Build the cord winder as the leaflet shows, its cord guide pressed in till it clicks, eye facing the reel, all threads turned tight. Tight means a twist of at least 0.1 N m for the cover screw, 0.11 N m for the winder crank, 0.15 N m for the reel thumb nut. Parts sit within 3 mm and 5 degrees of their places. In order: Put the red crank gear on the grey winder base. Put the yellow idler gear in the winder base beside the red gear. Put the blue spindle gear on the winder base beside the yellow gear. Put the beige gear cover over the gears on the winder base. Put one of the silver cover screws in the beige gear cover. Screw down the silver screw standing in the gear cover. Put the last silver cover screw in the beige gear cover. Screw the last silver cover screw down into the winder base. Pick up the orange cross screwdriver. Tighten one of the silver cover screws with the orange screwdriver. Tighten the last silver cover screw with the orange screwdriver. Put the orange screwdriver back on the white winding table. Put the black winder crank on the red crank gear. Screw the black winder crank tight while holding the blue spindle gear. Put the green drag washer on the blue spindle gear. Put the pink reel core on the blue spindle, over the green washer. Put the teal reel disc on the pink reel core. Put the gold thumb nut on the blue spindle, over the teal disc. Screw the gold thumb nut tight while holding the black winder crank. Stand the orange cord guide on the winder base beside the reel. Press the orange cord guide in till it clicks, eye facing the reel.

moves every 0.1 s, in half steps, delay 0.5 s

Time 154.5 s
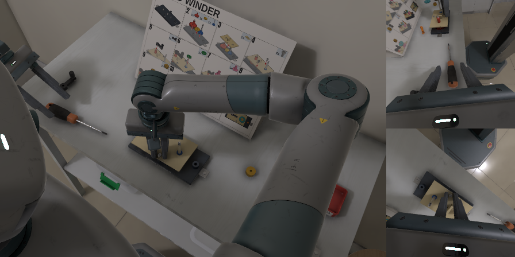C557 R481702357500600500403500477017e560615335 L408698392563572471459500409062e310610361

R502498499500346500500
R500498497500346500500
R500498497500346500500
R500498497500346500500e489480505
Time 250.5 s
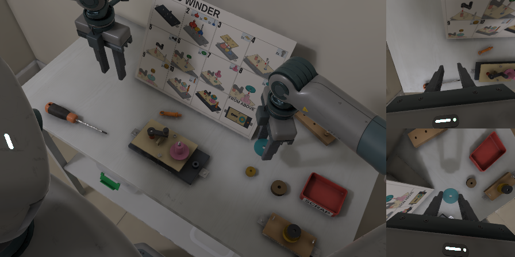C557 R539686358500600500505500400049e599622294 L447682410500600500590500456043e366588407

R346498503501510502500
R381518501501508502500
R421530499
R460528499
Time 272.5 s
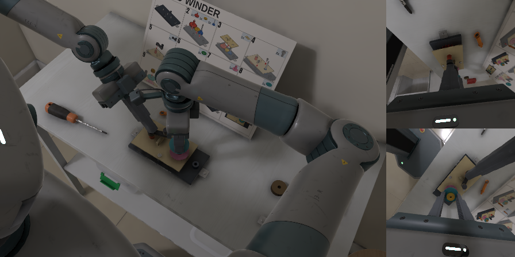C557 R494689359500600500486500599035e570635325 L476692370551576461561500579000e367603410

R502498499500348500500
R500498497498348501500
R500498497500348500500
R500498497500348500500
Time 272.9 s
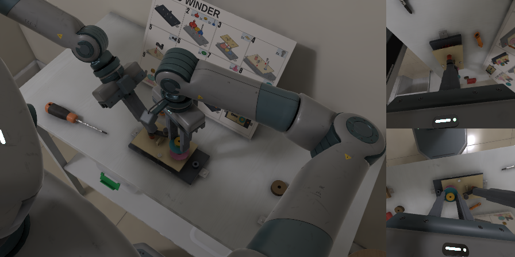C557 R493688359501600500421500561035e570630325 L476692370551576461561500579000e367603410

R500498497500348500500
R500498497498348501500
R502498499498350501500
R502498499498350501500
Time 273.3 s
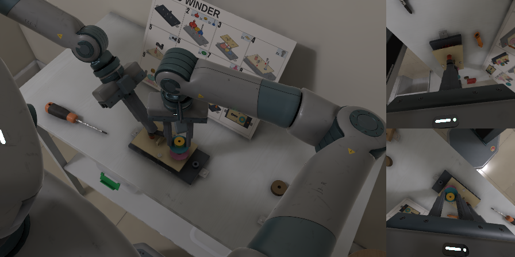C557 R494688359501600500401501483035e571626326 L476692370551576461561500579000e367603410

R502498499501350502500
R500498497501348502500
R500498497500348500500e504472502
R499498498500348500500
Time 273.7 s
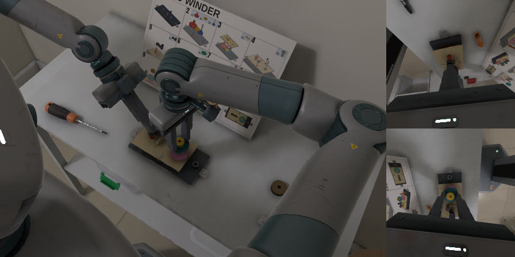C557 R494688359500600500445500416035e571622326 L476692370551576461561500579000e367603410

R500498497500348500500
R499498498500348500500
R500498497500348500500
R502498499500348500500
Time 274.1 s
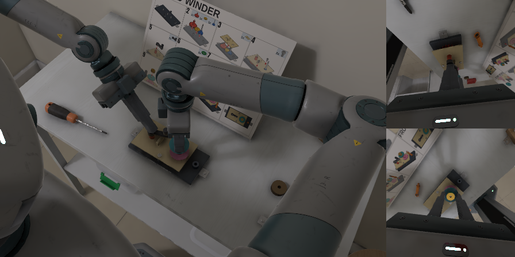C557 R494688359500600500523500403035e572619326 L476692370551576461561500579000e367603410

R502498499500348500500
R502498499500348500500
R500498497500348500500
R500498497500348500500
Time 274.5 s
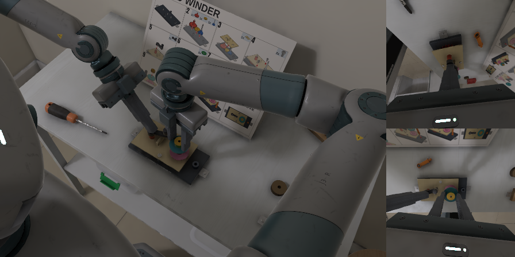C557 R493688359500600500587500451035e572616327 L476692370551576461561500579000e367603410

R500500497500356500500
R500500497500394500500
hold
hold
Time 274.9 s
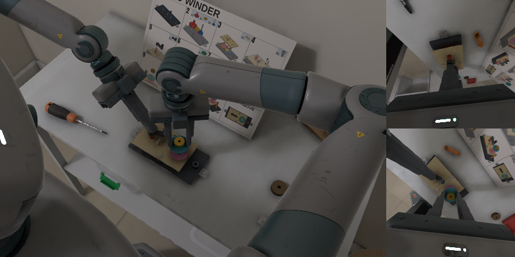C557 R494688359500600500595500530035e572613327 L476692370551576461561500579000e367603410

hold
hold
hold
R502498499500500500464
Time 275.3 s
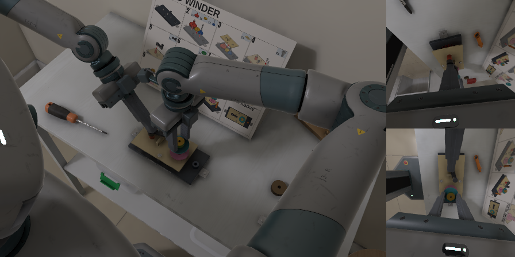C557 R494688359500600500559500581035e572612328 L476692370551576461561500579000e367603410

hold
hold
hold
hold
hold
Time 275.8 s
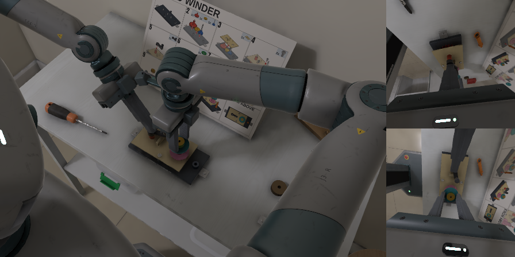C557 R494688359500600500556500583025e572612328 L476692370551576461561500579000e367603410

R500500497502506499500
R500500497502544499500
R500500497502590499500e500504500
R502500499501626502500
R502500499501642502500
R502500499500648500500
R499500498500650500500
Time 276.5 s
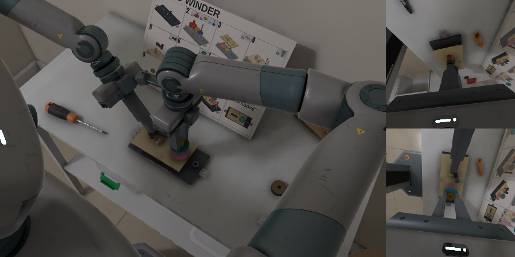C557 R494688359500600500557500582025e572612328 L476692370551576461561500579000e367603410

R499500498500650500500
R500500497500652500500
R500500497500652500500
R500500497500652500500
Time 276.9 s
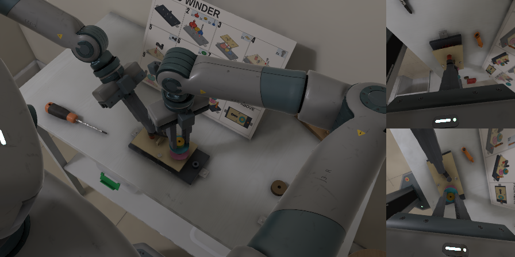C557 R494688359500600500598500522025e572614327 L476692370551576461561500579000e367603410

R500500497500652500500
R500500497500652500500
R500500497501652502500e502514496
R500500497501650502500
